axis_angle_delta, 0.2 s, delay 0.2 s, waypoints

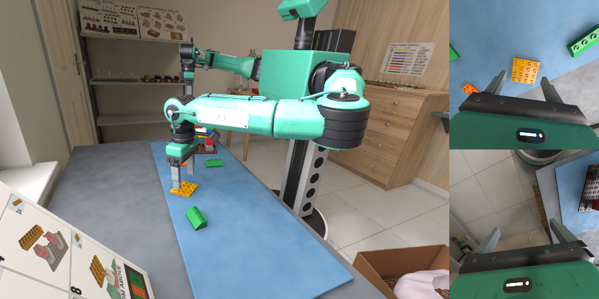R 464 -320 192, 0 -1 -100, 18 98 -1, 110. L 633 232 53, -1 0 -100, 67 74 -1, 76. Base. Camera 776 788 401, -40 -82 -40, -91 42 6

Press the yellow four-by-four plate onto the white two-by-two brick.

right position: 0.0 0.0 0.0; rotation: 0.47 -0.81 0.35 0.1
left position: 0.0 0.1 -3.0; rotation: 0.17 -0.69 0.71 0.6
base: 0.1 0.0 -0.1
